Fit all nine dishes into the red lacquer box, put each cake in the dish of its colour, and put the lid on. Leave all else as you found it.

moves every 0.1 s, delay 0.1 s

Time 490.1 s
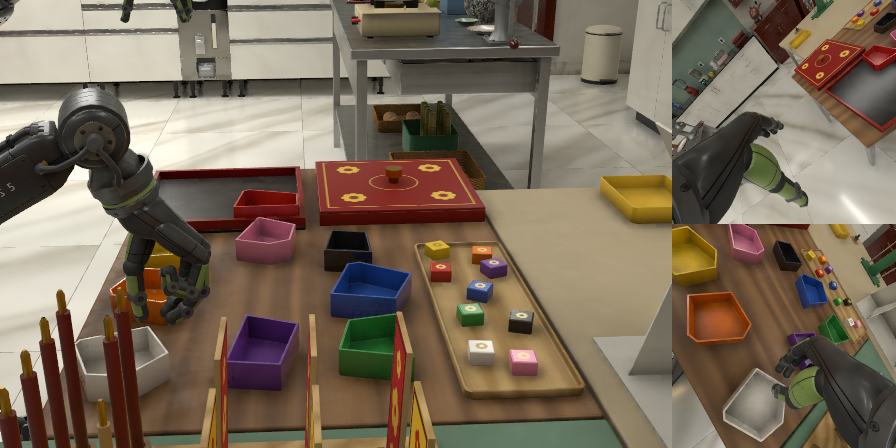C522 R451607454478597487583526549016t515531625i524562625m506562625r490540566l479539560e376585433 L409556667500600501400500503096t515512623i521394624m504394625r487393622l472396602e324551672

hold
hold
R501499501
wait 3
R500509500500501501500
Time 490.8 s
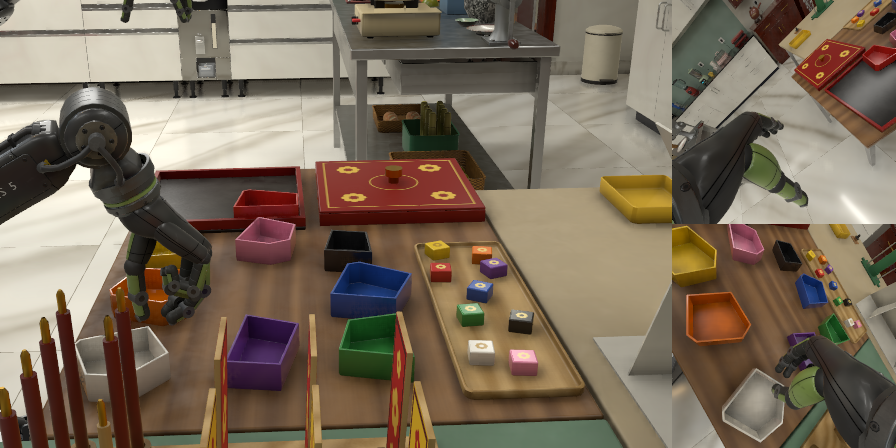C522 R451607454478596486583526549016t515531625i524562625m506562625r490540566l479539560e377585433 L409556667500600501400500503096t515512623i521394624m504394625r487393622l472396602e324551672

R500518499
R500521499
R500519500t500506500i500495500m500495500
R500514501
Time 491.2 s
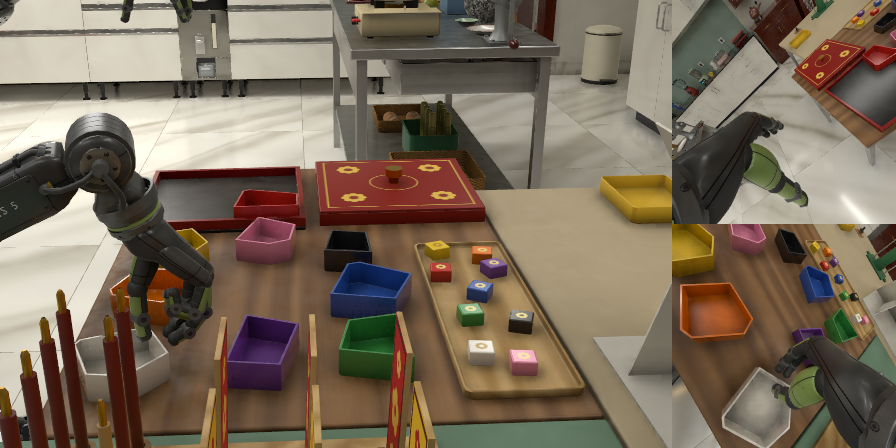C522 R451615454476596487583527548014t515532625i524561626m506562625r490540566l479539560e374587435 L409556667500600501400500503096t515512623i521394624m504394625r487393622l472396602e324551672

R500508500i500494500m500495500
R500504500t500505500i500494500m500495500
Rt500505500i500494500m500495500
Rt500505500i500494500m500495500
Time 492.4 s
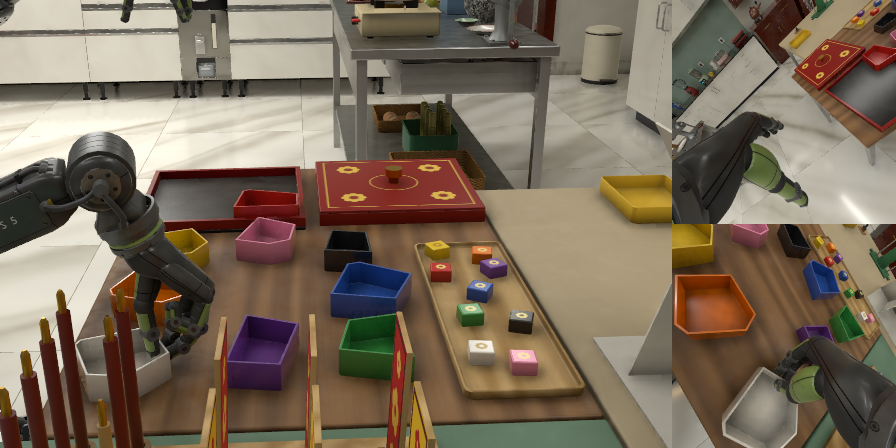C522 R451618454477596487584527548000t515539624i525553625m506553625r490540561l479540556e373589436 L409556667500600501400500503096t515512623i521394624m504394625r487393622l472396602e324551672

Rr500500497l500500498e506515512
R500493501
R500482501m500493497r500501497l500501498
R500472502500499500500
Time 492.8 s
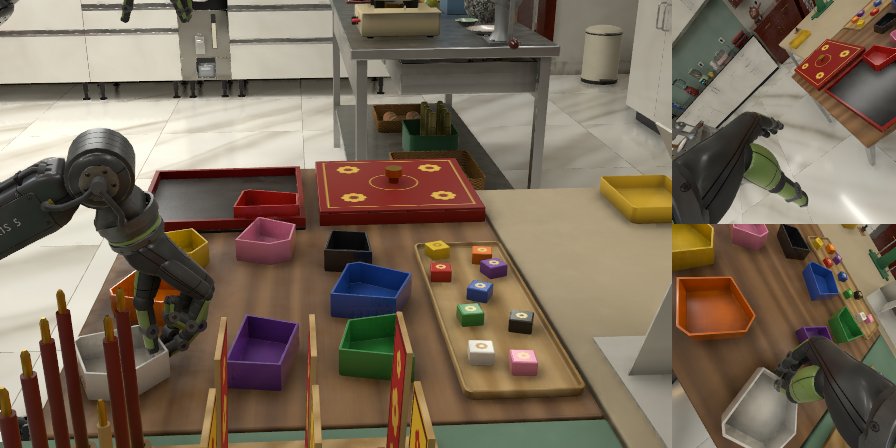C522 R451615454477596487584527548000t515539624i523553626m506553625r490540559l479540553e376592438 L409556667500600501400500503096t515512623i521394624m504394625r487393622l472396602e324550672

R500466505500498501500
R499467517500493501500t503519493r500501499l500501498e521493494
R498474538500484500500
R496484555500477500500 L500500501
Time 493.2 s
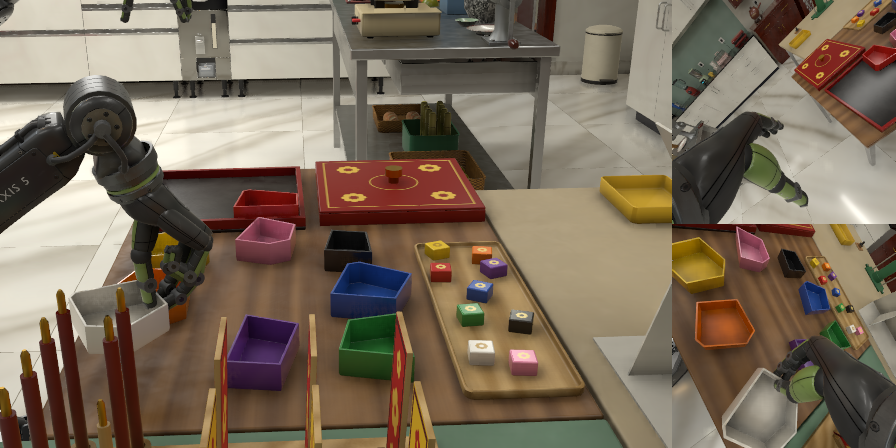C522 R450602462479596484577527558000t515539625i523553625m506553625r490541557l478541551e383589436 L409556667500600501400500503096t515512623i521394624m504394625r487393622l472396602e324551672

R495492562500474500500i498491497r499501499
R494497564500472500500
R493499565500471500500
R492500564501471500500
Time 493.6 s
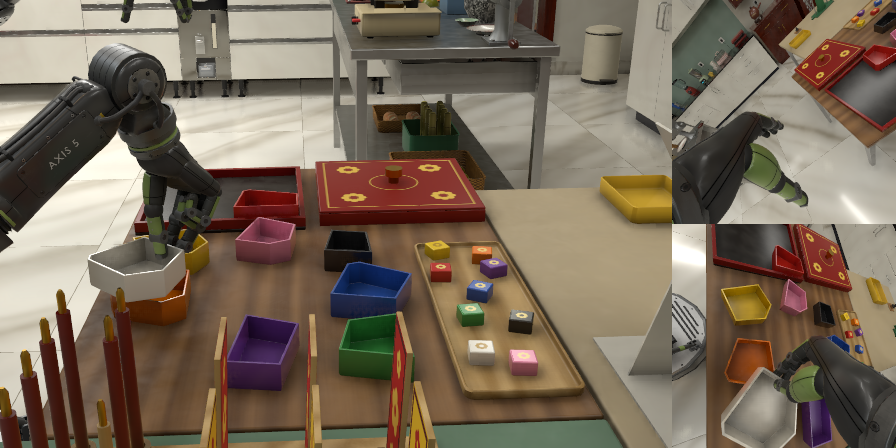C522 R448600488487596475548528583000t515539625i523553626m506553625r490542556l478542551e397583435 L409556667500600501400500503096t515512623i521394624m504394625r487393622l472396602e324551672

R492499563501471500500
R493499555501474500500
R495499537501482501500
R496500524502488501500
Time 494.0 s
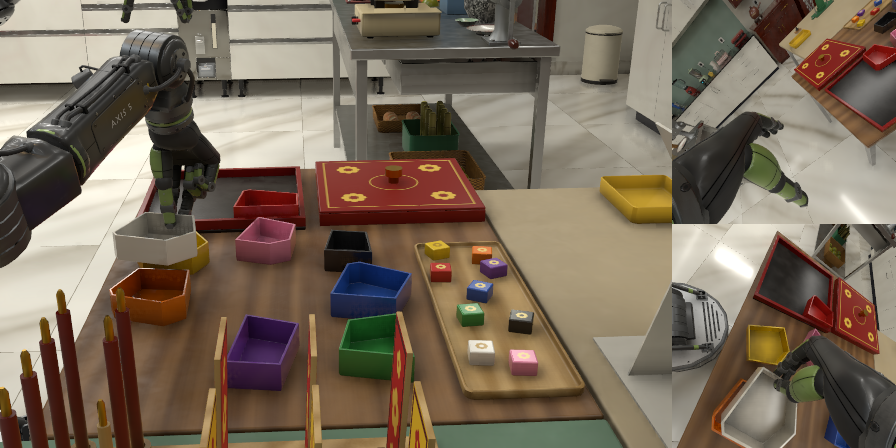C522 R445600510496596472515529595000t515539625i523553626m506553625r490542556l478542551e416568435 L410557667500600501400500503096t515512623i521394624m504394625r487393622l472396602e324551672

R497499520502490500500e519470501
R497499520501490500500e521471504
R497499519501491500500e519488510
R498499521501490500500e518519519
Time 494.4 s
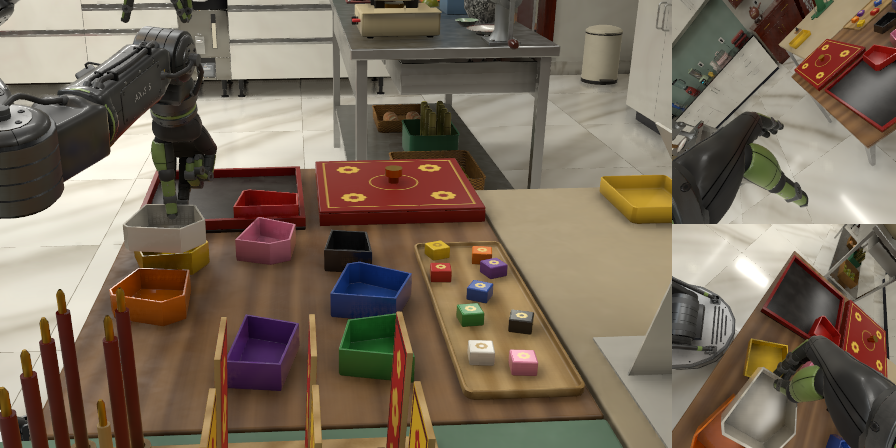C522 R444600518500596472501528596000t515539625i523553626m506553625r490542556l478542551e425559438 L409557667500600501400500503096t515512623i521394624m504394625r487393622l472396602e324550672

R497499530501485500500e524543536
R495499538501481499500e528548549
R495498543500477499500
R494497548500474499500
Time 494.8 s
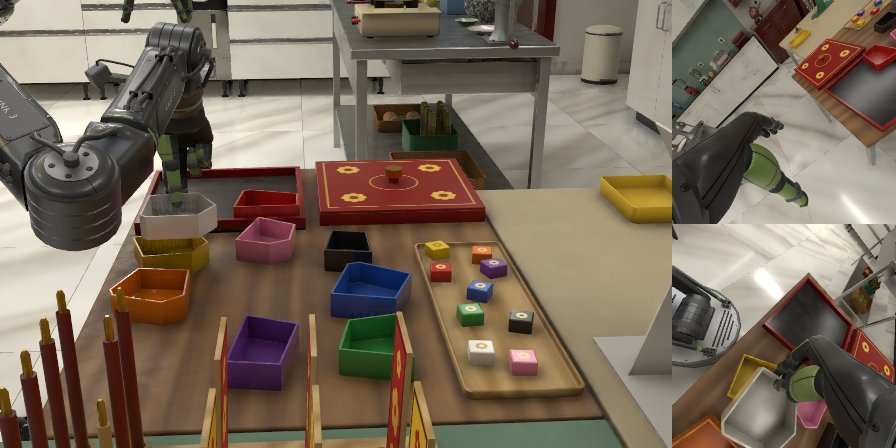C522 R442601533507596474475527593000t515539625i523553626m506553625r490542556l478542551e435577457 L410557667500600501400500503096t515512623i521394624m504394625r487393622l472396602e324551672

R494497552500471499500e529516565
R495498551500471500500e526504561
R496498549500471500500e522495557
R497498549501471500500e519490555
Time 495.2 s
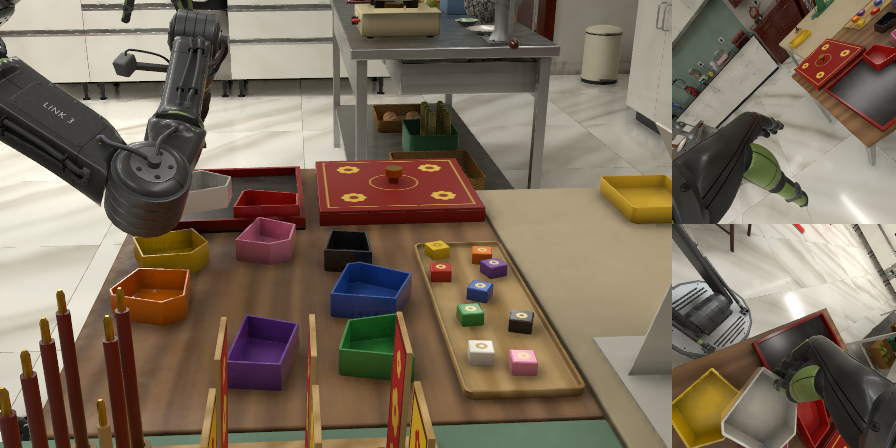C522 R441601556517596479438527574000t516539625i523553626m506553625r490542556l478542551e446580484 L410557667500600501400500503096t515512623i521394624m504394625r487393622l472396602e324550672

R498498548501471500500e517482552
R500499547500471500500e513481552
R502499546501471499500e509479551
R503501545501472499500e503482550
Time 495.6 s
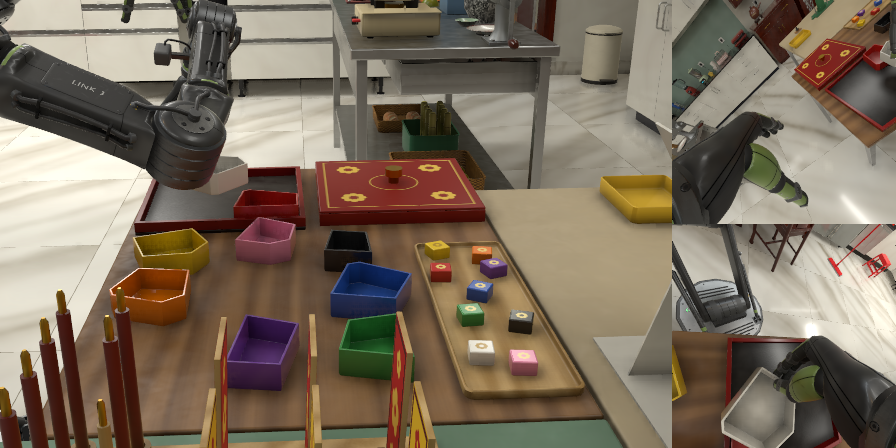C522 R441601577525596488413527540000t516539625i523553626m506553625r490542556l478542551e452572507 L409557667500600501400500503096t515512623i521394624m504394625r487393622l472396602e324551672

R503503539501475500500e497489545
R502508529501480500500e494495535
R502510517500487499500
R501504507
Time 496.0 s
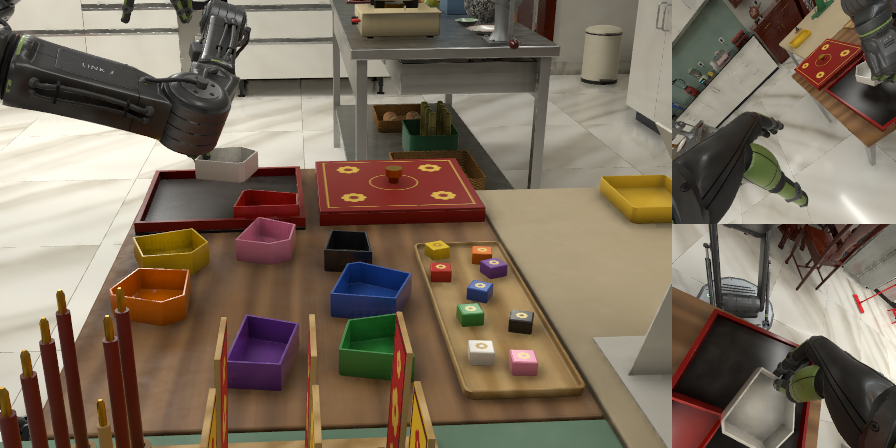C522 R442604591527596496405527513000t516539625i523553626m506553625r490542556l478542551e450569522 L409557667500600500400500503096t515512623i521394624m504394625r487393622l472396602e324550672

R500500500501499500500
hold
hold
hold
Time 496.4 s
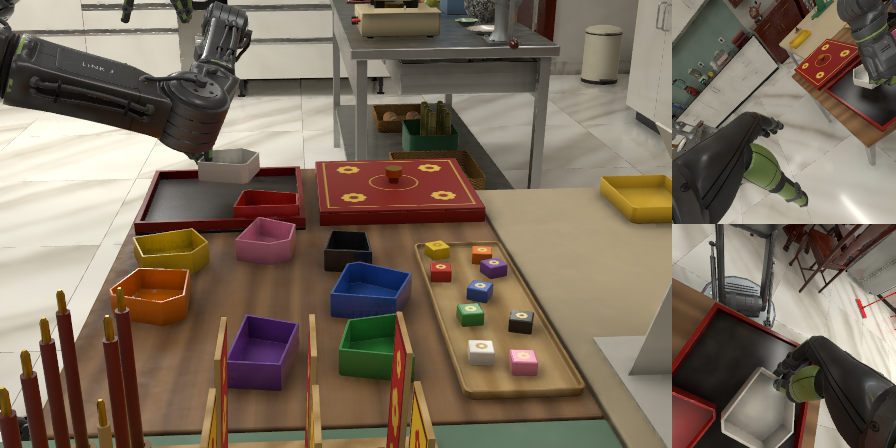C522 R442605591527596497405527512000t516539625i523553626m506553625r490542556l478542551e450569523 L409557667500600501400500503096t515512623i521394624m504394625r487393622l472396602e324550672

hold
hold
R500499498
Rt501519493i498490496m499494497r500501500
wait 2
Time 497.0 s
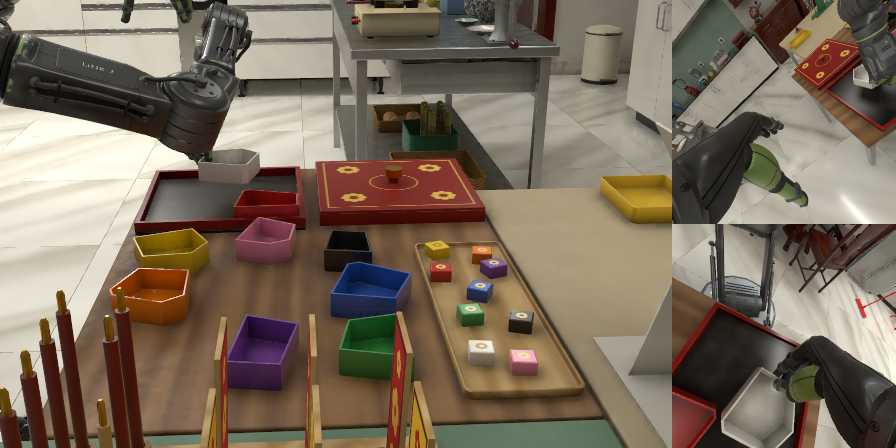C522 R443605591527596497405527513000t516539625i523553626m506553625r490542556l478542551e450569522 L409557667500600500400500503096t515512623i521394624m504394625r487393622l472396602e324550672

R499498497501501499500
R499499495
R500502496501501500500
R500504498
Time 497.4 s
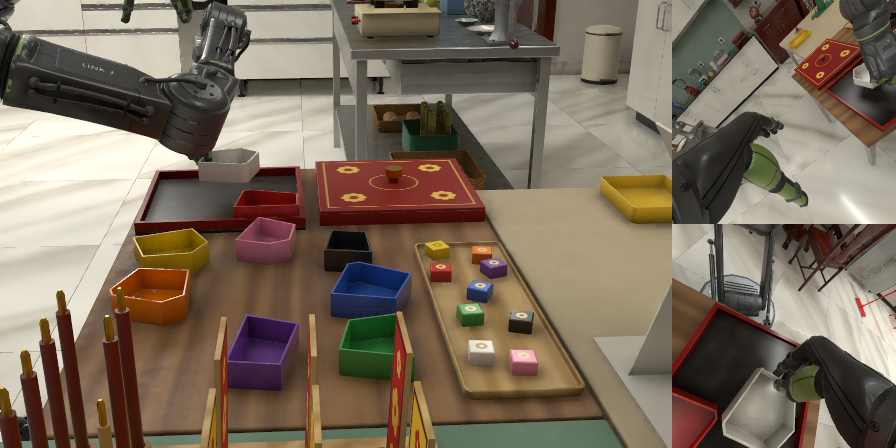C522 R442605590527596497405528514000t515539625i524552626m506553625r490543556l478542551e450570521 L409557667500600500400500503096t515512623i521394624m504394625r487393622l472396602e324550672

R500506499
R499507499
R499506498
R499505497
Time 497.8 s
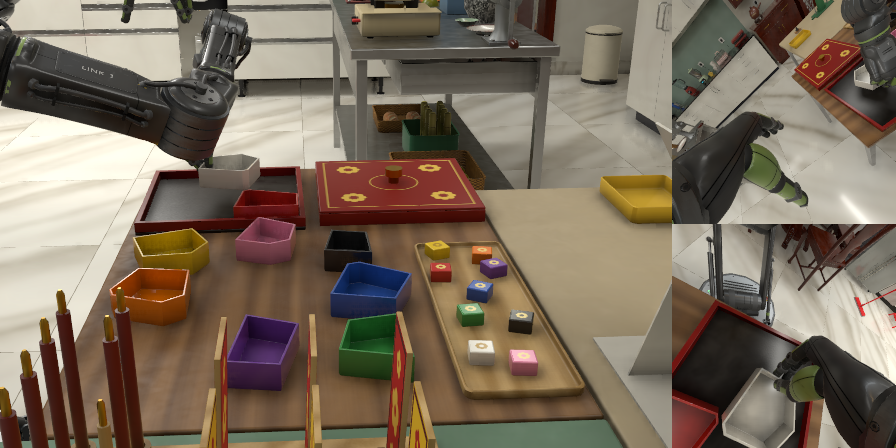C522 R442608590527596497405527514000t515539625i524552626m506553625r490543556l478542551e450571520 L409557667500600500400500503096t515512623i521394624m504394625r487393622l472396602e324550672

R499504497
R499505498
R500507499
R500509499
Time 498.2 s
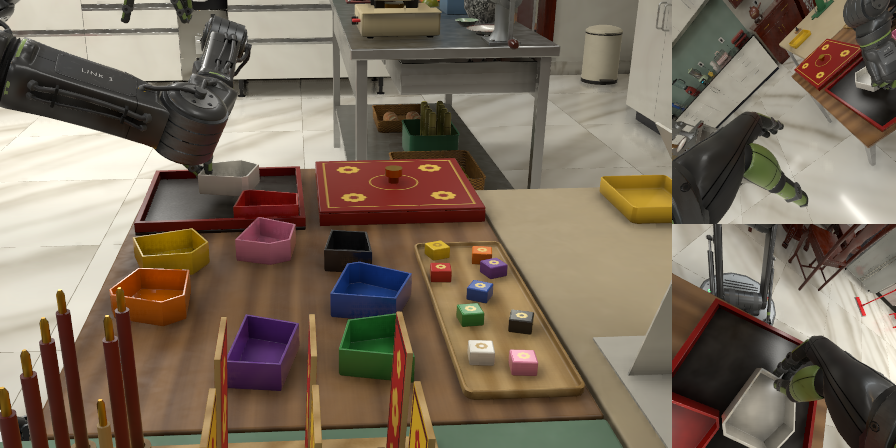C522 R442611590527596497405527514000t515539625i524552626m506553625r490543556l478542551e449573519 L409557667500600501400500503096t515512623i521394624m504394625r487393622l472396602e324550672

R500508499
R500506498
R500504498
Rt501514495i499493497m500496498
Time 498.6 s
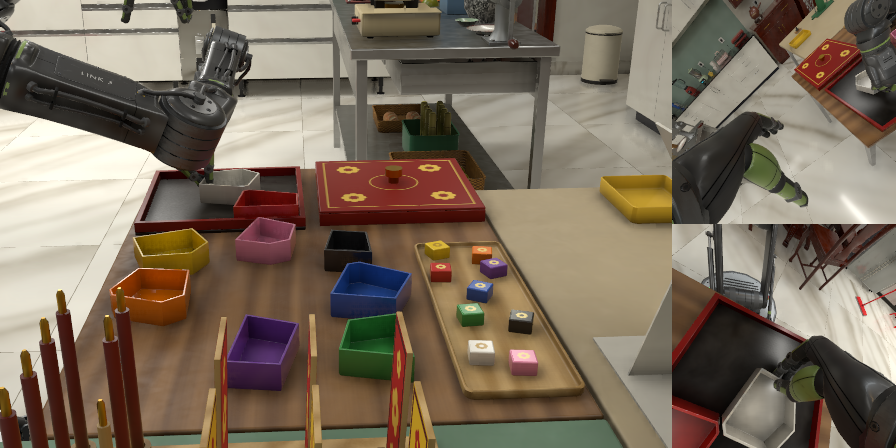C522 R443615590527596497405527514000t515539625i524552626m506553625r490543556l478542551e449574519 L409557667500600500400500503096t515512623i521394624m504394625r487393622l472396602e324550672

Rt500505498i500498499m500498499
Rt500499500i500501500m500501500
Rt500497500i499503500m500503500
Rt500496500i500505500m500505500
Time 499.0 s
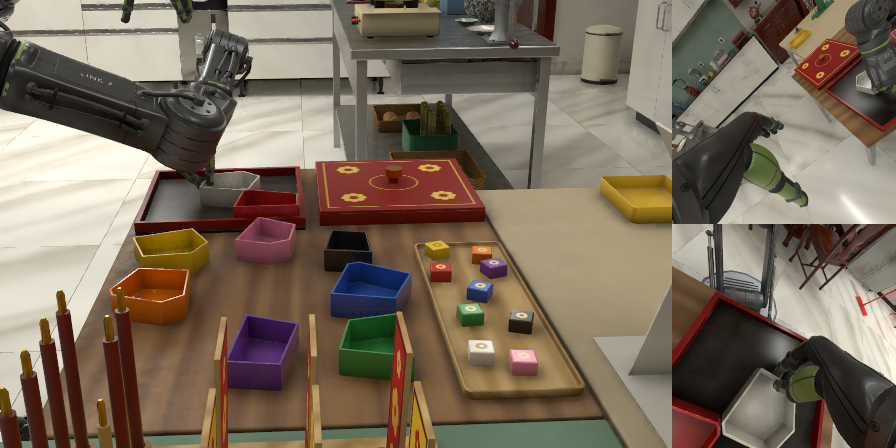C522 R442615590527596498405527514001t515537625i524554626m506554625r490543556l478542551e449574519 L409557667500600501400500503096t515512623i521394624m504394625r487393622l472396602e324550672

Rt500492499i501511499m500510500r500499502l500499504
Rt500494499i500508499m500506500r500498506l500499503
Rt500497500i500505500r500499504l501498506
Ri499500500r500499503l500500503
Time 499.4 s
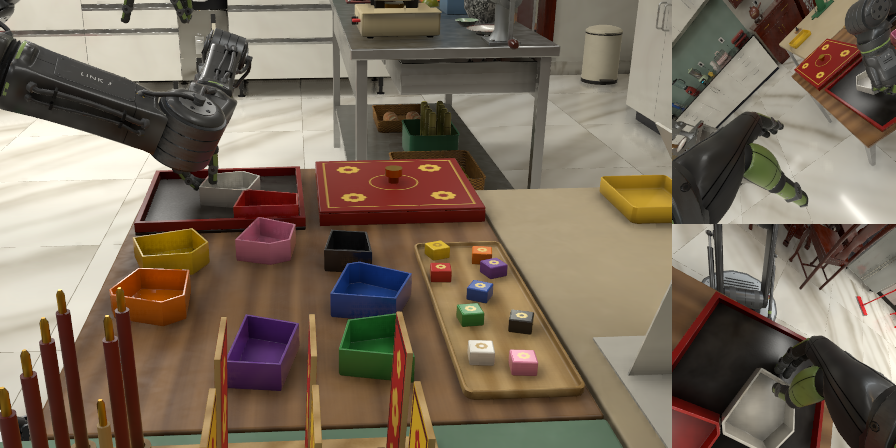C522 R442615590527596498405527514017t515531624i524563625m506562625r490541560l478540554e449574519 L409557667500600501400500503096t515512623i521394624m504394625r487393622l472396602e324550672

Rt500501500r500500502l500500503
Rl500500502
Rr500500502
Rr500500502
R500498499r500500502l501500501
R500489499r500500502l501500501
